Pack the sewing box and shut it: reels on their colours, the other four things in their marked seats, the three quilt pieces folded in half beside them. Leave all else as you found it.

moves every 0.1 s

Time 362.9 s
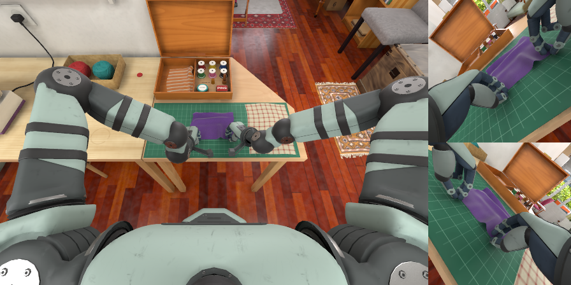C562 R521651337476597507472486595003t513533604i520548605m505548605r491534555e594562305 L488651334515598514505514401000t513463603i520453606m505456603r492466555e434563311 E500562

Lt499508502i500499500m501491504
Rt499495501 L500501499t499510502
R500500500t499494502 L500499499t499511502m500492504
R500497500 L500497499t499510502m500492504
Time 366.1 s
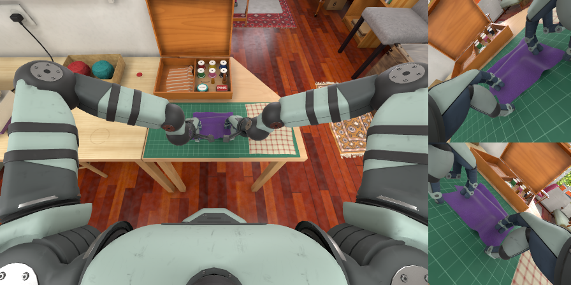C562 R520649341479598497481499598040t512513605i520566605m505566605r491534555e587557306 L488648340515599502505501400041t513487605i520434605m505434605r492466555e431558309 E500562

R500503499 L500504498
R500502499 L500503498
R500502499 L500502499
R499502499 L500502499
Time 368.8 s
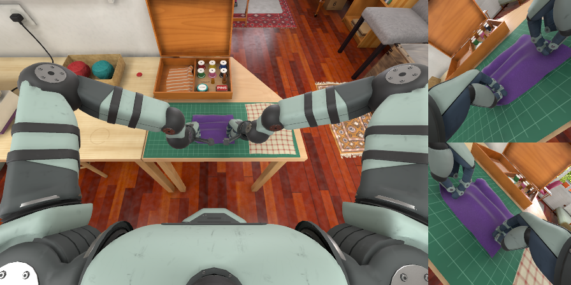C562 R521651338480598494482502598000t512543600i517546604m505546602r492534552e587557307 L489651336516599498505498400000t509452597i517460602m505447601r491466552e431559309 E500562

Rt501492504i503502501m500505503 Lm501498504
Rt500488504i503502501m500502503 Lm500502503
Rm500503503 Lm500503503
Rt500495501 Lt502489496i499506498m500501500r500500499
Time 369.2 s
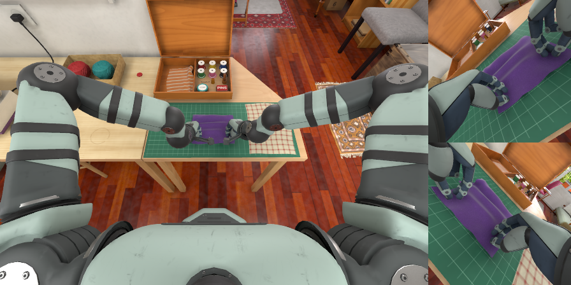C562 R521651338480598494482502598002t512532604i520548605m505545603r492534555e587557307 L489650337516599499505498400005t512468604i520452605m505449604r491466555e431559309 E500562

R500500499m501504504 L500500499500500500500t503475489i498513495m500505497r500500497
Rt500498501m501505504 Lt504470484i497515493m499508495
Rm501506504 Lt504478487r500500498
Lt504483490i497510495r500500498
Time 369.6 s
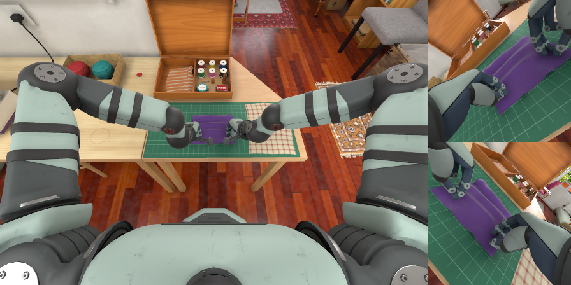C562 R521651338480598494482502598004t512530605i520548605m505545605r492534555e587557307 L488650337516599499505498400000t512453599i520460602m504450602r491466552e431559309 E500562

Rm501507503 Lr500500498
Rm501508503 Lt500517505i501492503m501502502r500500504
R499501499t500501500
R499498499m500509504 L500496500t499517506m501501503
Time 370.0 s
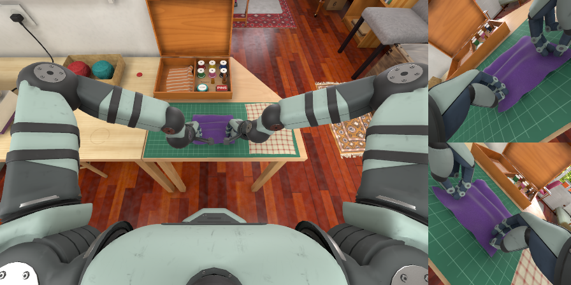C562 R521651338480598494482503598004t512530605i520548605m506546605r492534555e587557307 L488650337516599499505498400000t512460601i521455604m505453604r491466555e431559309 E500562

R499494500 L500492499
R500490501 L500489500i499498501
R500488501m500500499 L500488501i499499500
Rm500495498 L500492500
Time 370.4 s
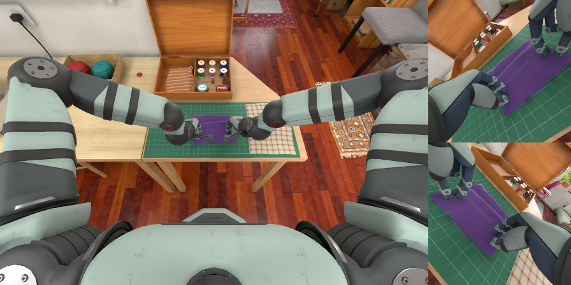C562 R521647339480598494482502598007t512531605i520548605m505553607r492534555e587554306 L489646337516599499505498400004t512469605i520452605m505452605r491466556e431556308 E500562

Rm500495498
Rm500496498
hold
R500499500t500498500i500502500m500501499 L500500500t500502500i500498500m500498500
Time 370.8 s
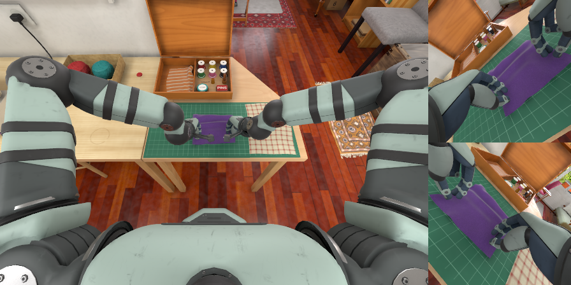C562 R521647338480598494482503598005t512531605i520548605m505548605r492534555e587554306 L489646337516599499505498400004t512469605i520452605m505452605r491466556e431556308 E500562

R500498503501501500500t500495500i500505500m500505500 L499499503t500506500i500495500m500494500
R500498507502502500500t500491500i500508500m500509500 L499499507501501500500t500509500i500492500m500491500
R500498511502503500500t500489500i500510500m500510500 L498498512502501500500t501511500i500490500m500489500
R501498515502504500500t500488500i500511500m500511500 L498498515503501500500t501511500i500489500m500489500
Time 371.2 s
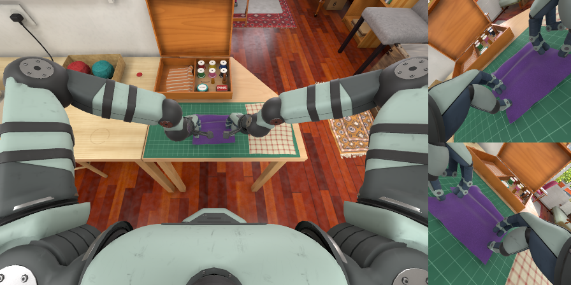C562 R521646343480598497485500599024t512521605i520557605m506558605r492534555e587554306 L488645341516599500504500400024t513479605i520442605m505442605r491466556e429556308 E500562

R501497516502505500500t500488500i500511500m500511500 L498498517503501500500t500511500i500488500m500489500
R501497516503505500500t500491500i500509500m500509500 L498498518503501500500t500509500i500491500m500491500
R501497517503505501500 L498497518
R501497517503505501500 L498497517502501500500
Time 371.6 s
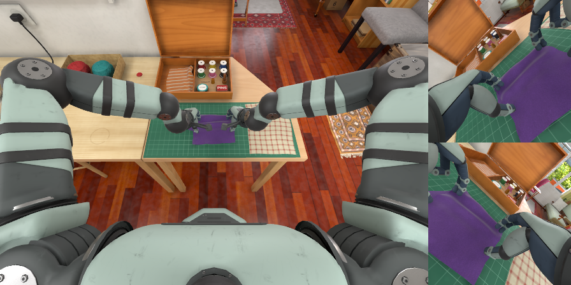C562 R522645350479598501492497600044t512511605i520567605m506568605r492534555e585554307 L487645348516599503503503400044t513489605i520432605m505432605r491466556e428556307 E500562

R501497517503505500500 L498498517503501500500
R500498516503505500500 L497498518503501500500e497505500
R500499516 L498499518502501500500e498508501
R500500515501501500500 L499500517e500506501
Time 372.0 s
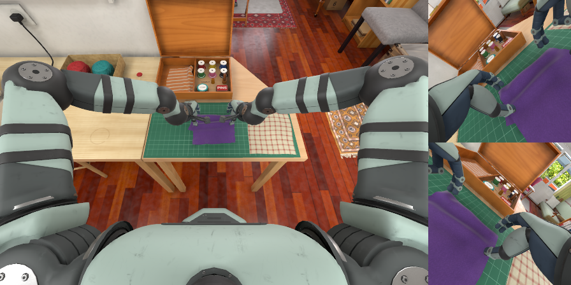C562 R522645357479598506498494600045t512511605i520568605m506568605r492534555e582555308 L486644357515599506501506400045t513490605i520432605m505431605r491466556e427558307 E500562

R500501514501501500500 L500502515501500500500e504504502
R500502512 L500502512
R501502508 L500501508
R500500505 L500501505
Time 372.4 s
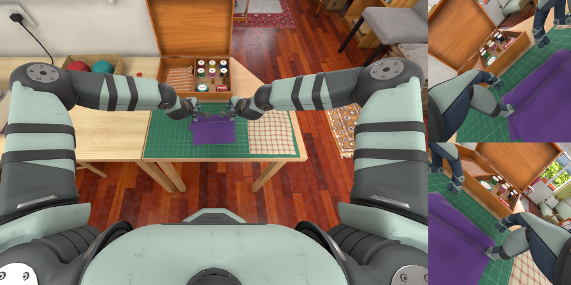C562 R522646363479598507499493600045t512511605i520568605m506568605r492534555e580556309 L486645363515599507501507400045t513490605i520432605m505431605r491466556e429559308 E500562

R500499502
L500500500
hold
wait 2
R499503500 L500502499
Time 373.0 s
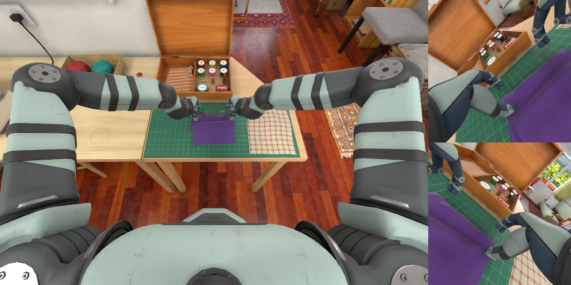C562 R522646363479598507499493600045t512511605i520568605m506568605r492534555e580556309 L486645363515599507501507400045t513490605i520432605m505431605r491466556e429559308 E500562

R499506501 L500505499
R500507501 L500507500
R500506501 L500506500
R500505501 L500504500
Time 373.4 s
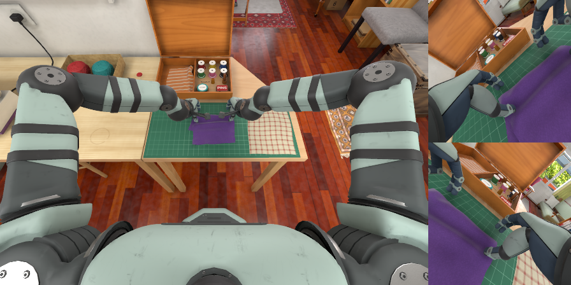C562 R522649364479598507499493600045t512511605i520568605m506568605r492534555e579558309 L486648363515599507501507400045t513490605i520432605m505431605r491466556e430561308 E500562

R500504501 L500503499
R500503500 L500503499
R500502499 L501502499
R501501499
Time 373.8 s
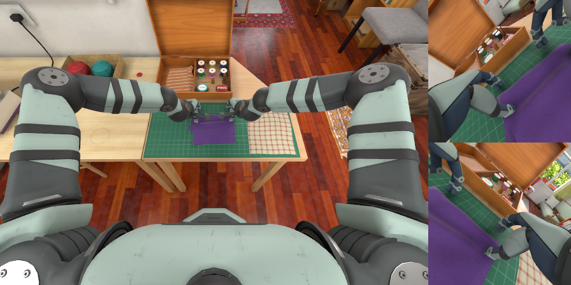C562 R521650365479598507499493600045t512511605i520568605m506568605r492534555e579560310 L486649364515599507501507400046t512490605i520432605m505431605r491466556e430562309 E500562

L500501499
hold
Rt500499499
R500501500 Lt501501499
R500501501e501504500 L500501501
R500500502e501504500 L500501504
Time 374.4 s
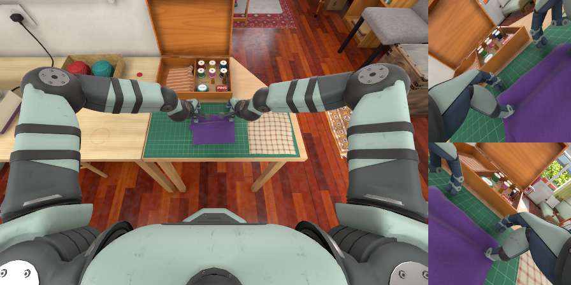C562 R522651365479598507499493600046t513509604i520568605m506568605r492534555e579560310 L486649364515599507501507400046t512491604i520432605m505431605r491466556e430562309 E500562

R500500504e499504501 L500501506
R500500505 L500501508t500498500
R499500506t500501501 L500500509
R499500506 L500500509t500496501
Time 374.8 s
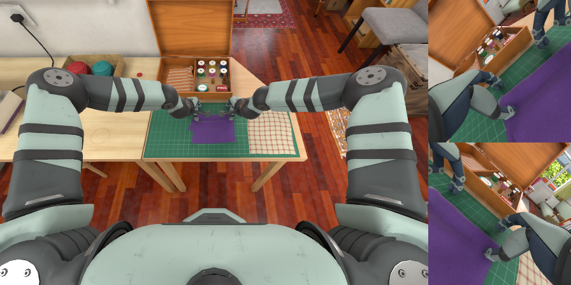C562 R522651368479598506499493600048t513508604i520568605m506568605r492534555e578561311 L486650367515599506501506400048t513492604i520432605m505431605r491466556e431562309 E500562

R500500506t500503501 L500501509
R500500505 L500501508t500496501
R500500504t500504500 L499501506
R499501503 L499501505t499495500
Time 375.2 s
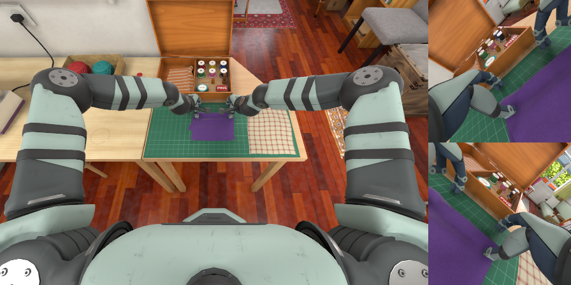C562 R522651370479598506499493600047t513509605i520568605m506568605r492534555e578561311 L486649371515599506501506400048t513492605i520432605m505431605r491466556e433563310 E500562

R499501502 Lt499495500
Rt499503499 Lt499495500
hold
Rt499503500
Rt499502500 Lt499496499
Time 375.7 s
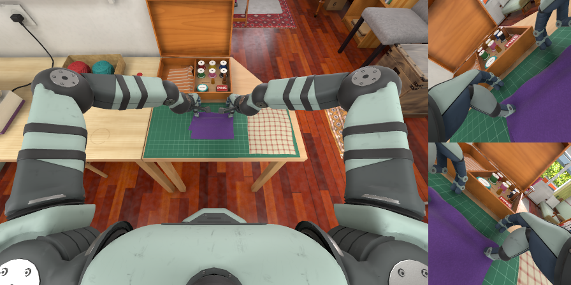C562 R521651371479598506499493600045t513511604i520568605m506568605r492534555e577562311 L486649372515599506501506400045t513490605i520432605m505431605r491466556e433563310 E500562

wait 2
Lt499498500
Lt499499500
R500500499500500500500t500503500i500498500m500498500 Lt499497500i500502500m500502500
R500500499499500500500t500506500i500495500m500495500 L500501499499500500500t500495500i500505500m500505500
R500501499497500500500t500509500i500491500m500492500 L500502498498500500500t500492500i500509500m500508500
